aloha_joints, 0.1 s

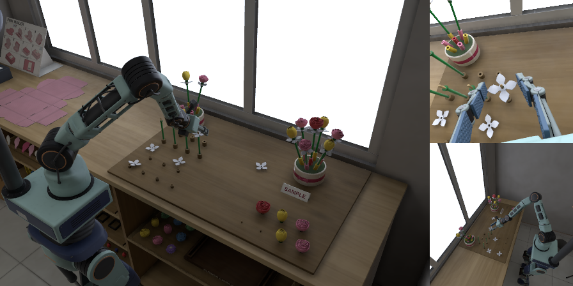R joints 56 48 45 121 8 -13 -55, 607 -84 163, 68 16 -72, 24 -97 1, 64. Torso joints 431. Base. Camera -507 -971 1152, 65 47 -60, 56 -83 -3
[0.977, 0.830, 0.786, 2.109, 0.143, -0.235, -0.954, 0.46, 0.431, 0.000, 0.000, 0.000]

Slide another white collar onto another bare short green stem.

[0.977, 0.830, 0.786, 2.109, 0.143, -0.235, -0.954, 0.55, 0.431, 0.000, 0.000, 0.000]
